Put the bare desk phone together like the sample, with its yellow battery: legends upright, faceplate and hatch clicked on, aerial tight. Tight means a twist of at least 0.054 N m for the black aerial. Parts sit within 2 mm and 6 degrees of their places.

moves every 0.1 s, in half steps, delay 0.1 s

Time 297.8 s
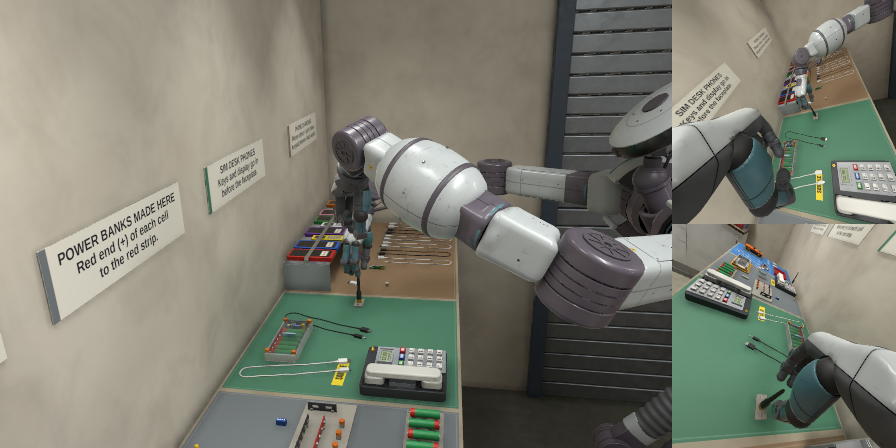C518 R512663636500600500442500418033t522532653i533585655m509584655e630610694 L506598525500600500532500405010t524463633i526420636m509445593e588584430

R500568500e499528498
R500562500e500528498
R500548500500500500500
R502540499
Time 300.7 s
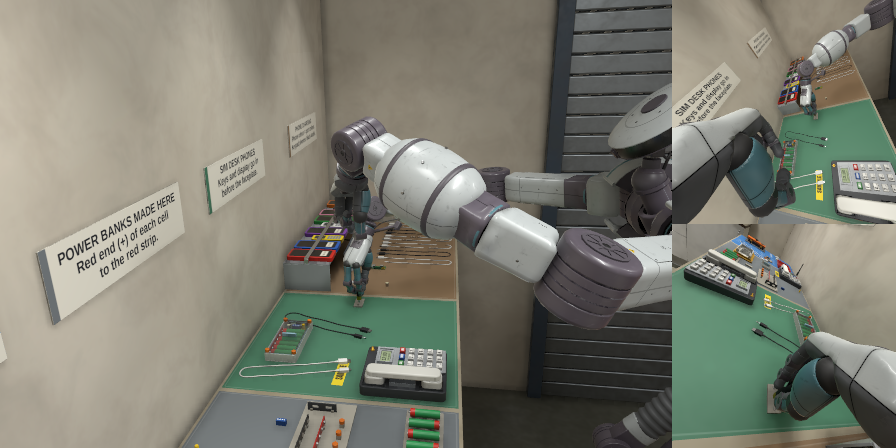C518 R512677636500600500442500419006t522543653i533568655m509570655e630616694 L505598525500600500532500405010t524463633i526420636m509445593e588584430

R502442441e486466490
R507452405e478470482
R508468386500498500500e469478474
R508480383500492500500t500509498e463488466
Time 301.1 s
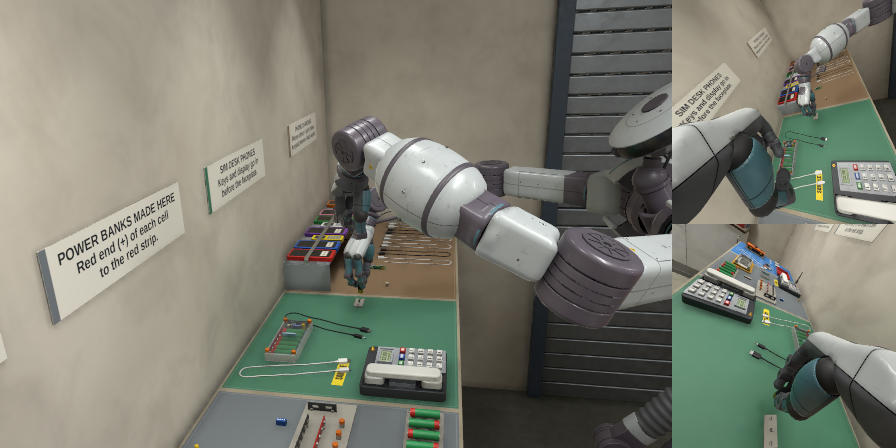C518 R513667621500600500442500418006t522543653i533568655m509570655e627610692 L506598525500600500532500405010t524463633i526420636m509445593e588584430

R509490381500472500500i499496498e450502451
R509498381498452500500t500510497e440514436
R507502380498440500500e431520419
R508502378500436500500m500494498e429522406
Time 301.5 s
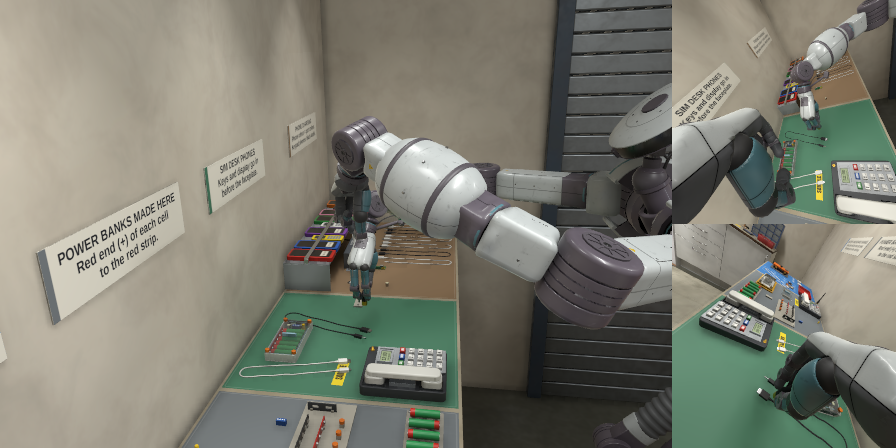C518 R514665595500600500465500406005t521543653i533568654m509570655e616610681 L506598525500600500532500405010t524463633i526420636m509445593e588584430

R508504378500434500500e431518396
R509514381498434500500e433518387
R508516393498442500500
R508520411500452500500
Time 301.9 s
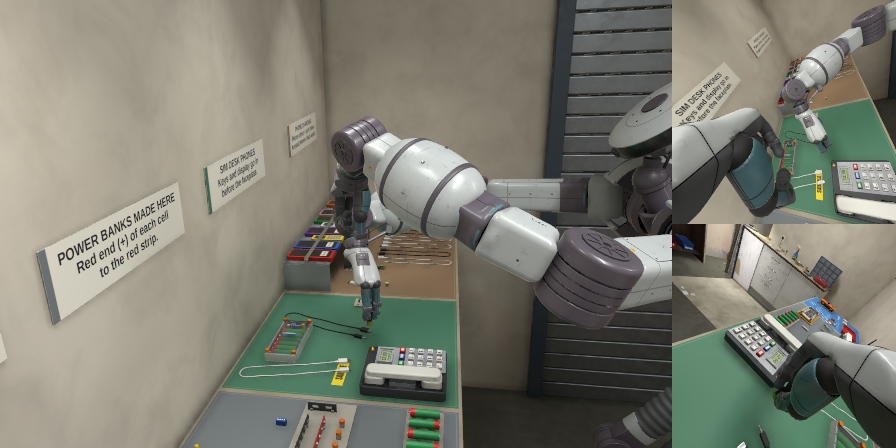C518 R515667569500600499514499401005t521543653i533568654m509571655e601614659 L505598525500600500532500405010t524463633i526420636m509445593e588584430

R506520435502462500500
R503514455500474500500
R501506478500488500500
hold
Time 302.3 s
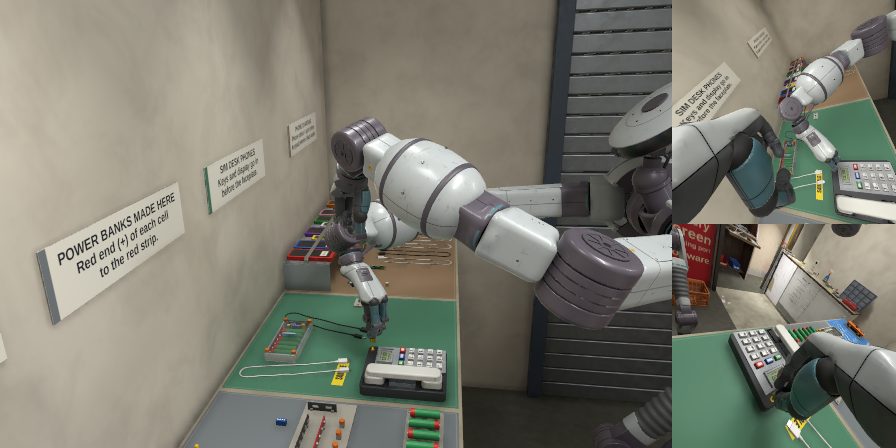C518 R516671556500600499538499408005t521543653i533568654m509571655e593618642 L505598525500600500532500405010t524463633i526420636m509445593e588584430

hold
hold
R500506498505500505500e499490504
R500510494507500512500e501484511
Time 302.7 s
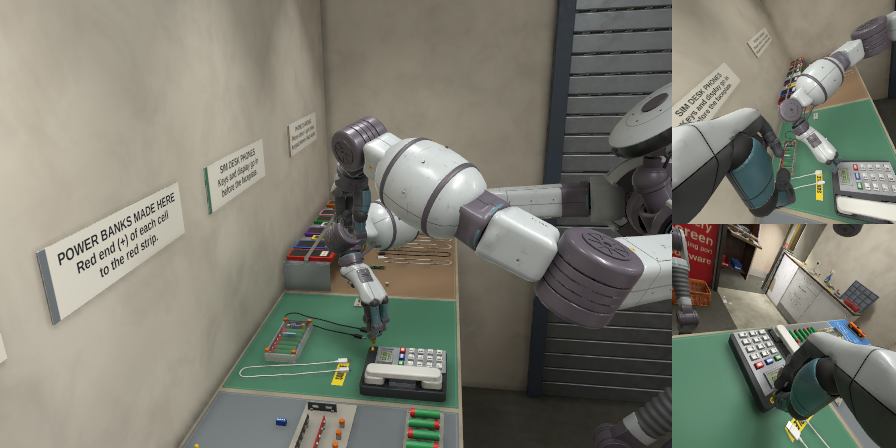C518 R516671556498600501539502408005t521543653i533568654m509570655e593617641 L505598525500600500532500405010t524463633i526420636m509445593e588584430

R499506496e502492509
hold
R500500500500500500500
R500500500
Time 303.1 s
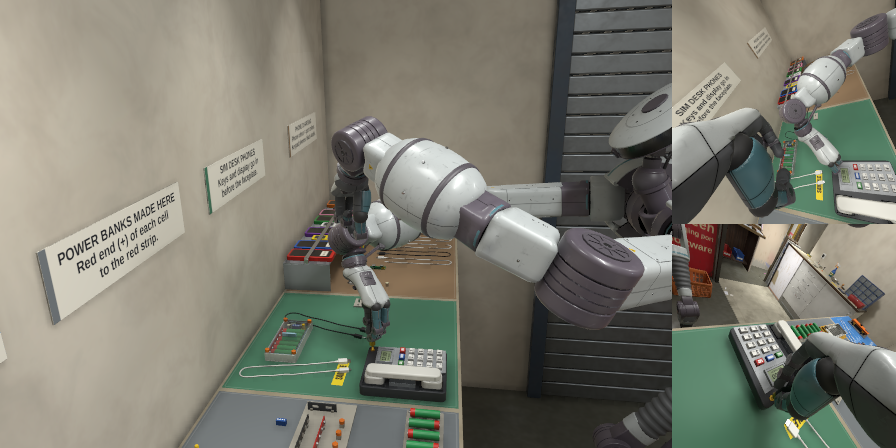C518 R516672555494600503538505408005t521543653i533568654m509570655e593616642 L506598525500600500532500405010t524463633i526420636m509445593e588584430

hold
R500504500
R500508498498500501500i500496499m499493497
R500508500
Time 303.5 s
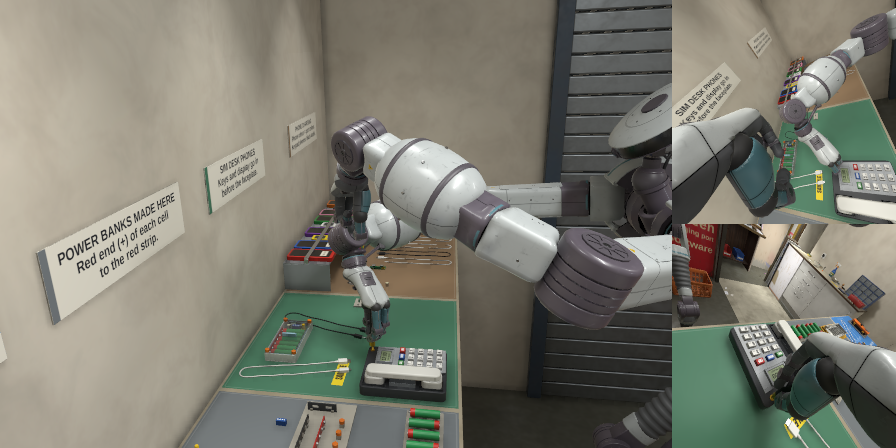C518 R516672555494600503538505408005t521543653i533568654m509570655e593616642 L505598525500600500532500405010t524463633i526420636m509445593e588584430

R500506502
R500506500
R500506498
R500500500
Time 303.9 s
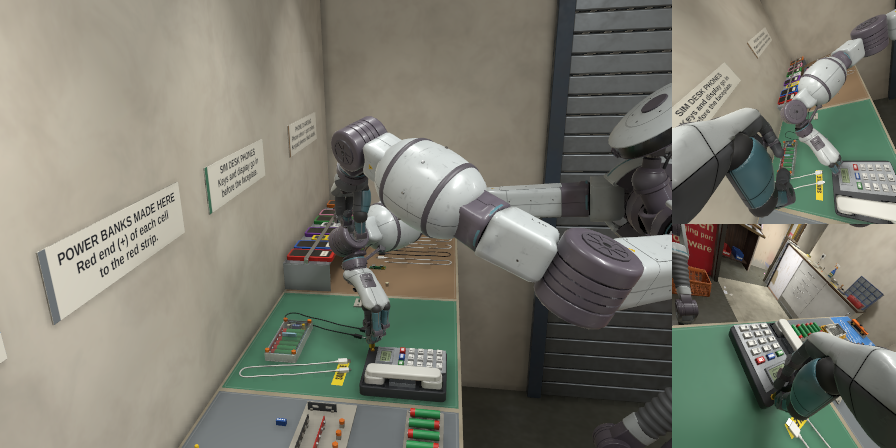C518 R516673555494600502538504408005t521544653i534567654m509570655e594617642 L506598525500600500532500405010t524463633i526420636m509445593e588584430

hold
R500500500
hold
hold
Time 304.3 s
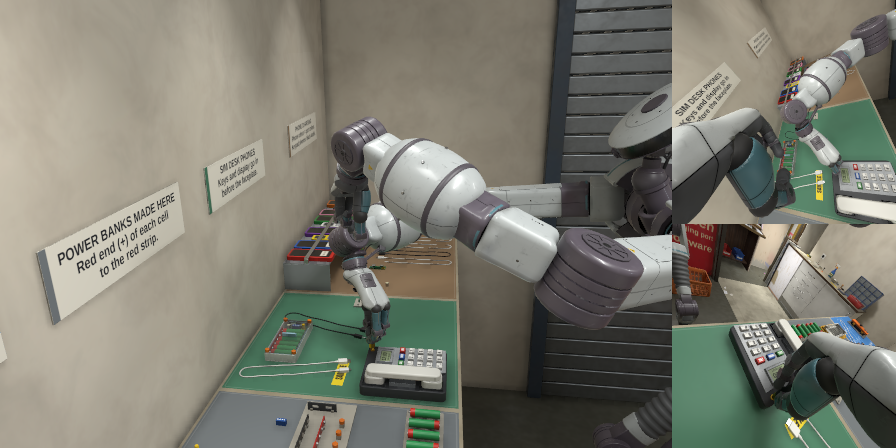C518 R516673555494600502538504408005t521544653i534567654m509570655e594617642 L505598525500600500532500405010t524463633i526420636m509445593e588584430

hold
hold
R500502500
hold
R502502500
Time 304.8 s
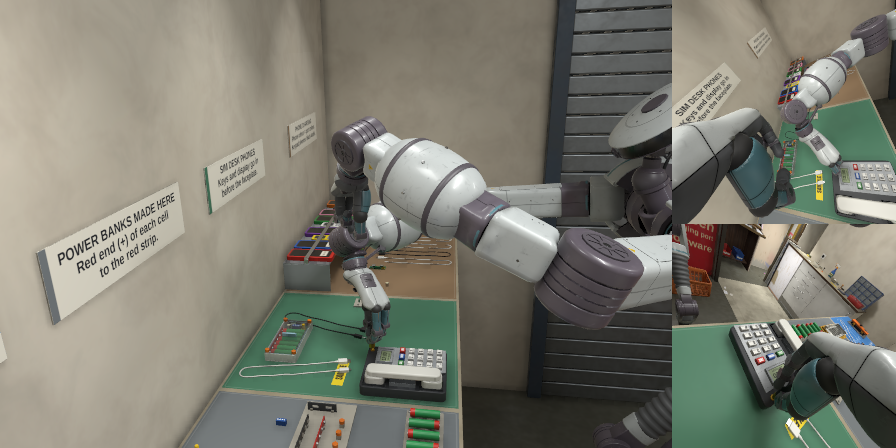C518 R516673555494600502538504408005t521544653i534567654m509570655e594617642 L505598525500600500532500405010t524463633i526420636m509445593e588584430

hold
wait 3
R500504500
hold
R500506500
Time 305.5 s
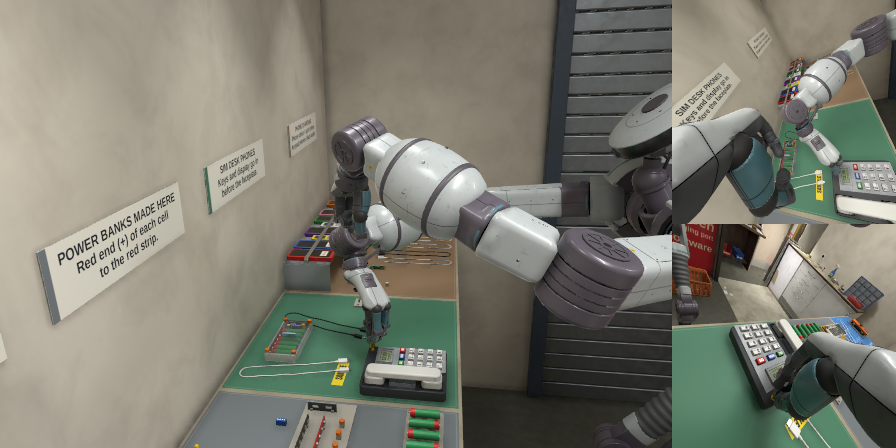C518 R516673555494600502538504408005t521544653i534567654m509570655e594618643 L506598525500600500532500405010t524463633i526420636m509445593e588584430

R500500500
hold
hold
Rt500508498m500493496
hold
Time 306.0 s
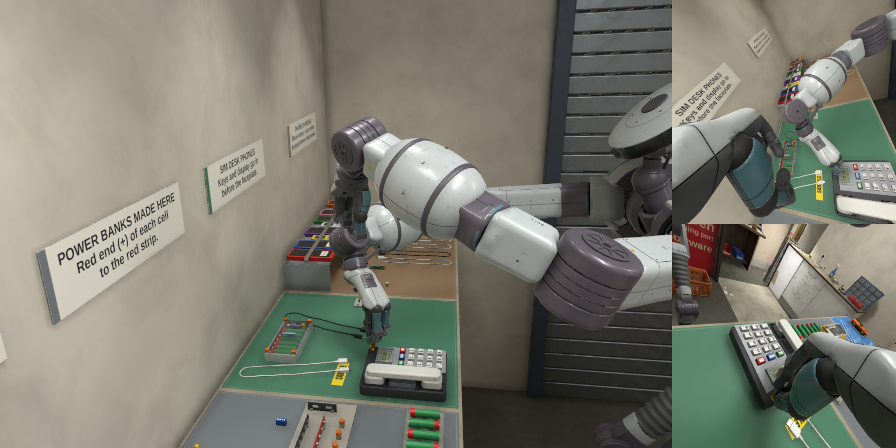C518 R516674555494600502538504408005t521544653i534567654m509570655e594618643 L505598525500600500532500405010t524463633i526420636m509445593e588584430

hold
hold
R500502500
R500504500
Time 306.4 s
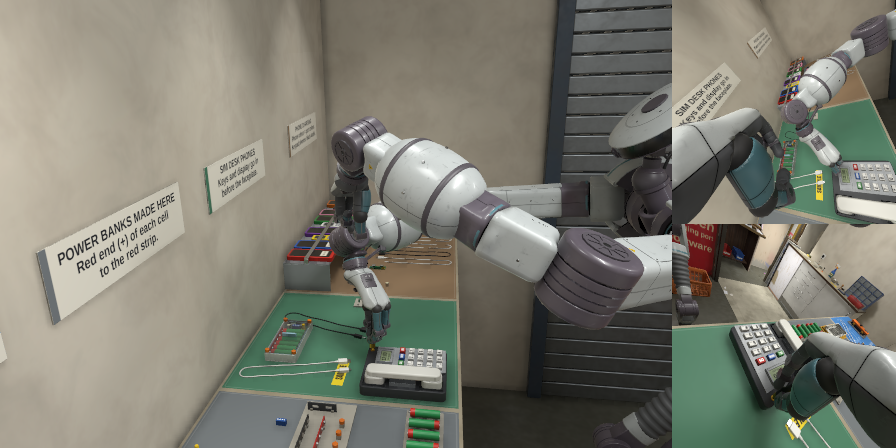C518 R516673555494600502538504408005t521543653i534567654m509570655e594618643 L506598525500600500532500405010t524463633i526420636m509445593e588584430

R500506500
hold
R500502500
R500504500
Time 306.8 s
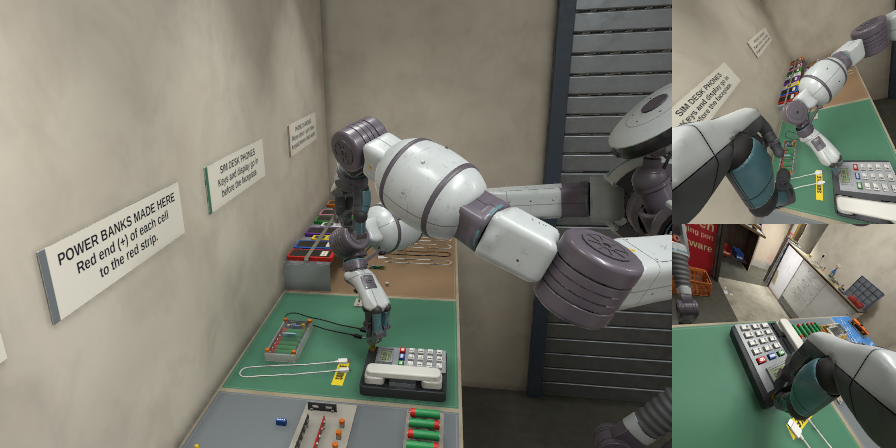C518 R516674555494600502538504408005t521543653i534567654m509570655e594618643 L505598525500600500532500405010t524463633i526420636m509445593e588584430

hold
R498504500
hold
R500504500
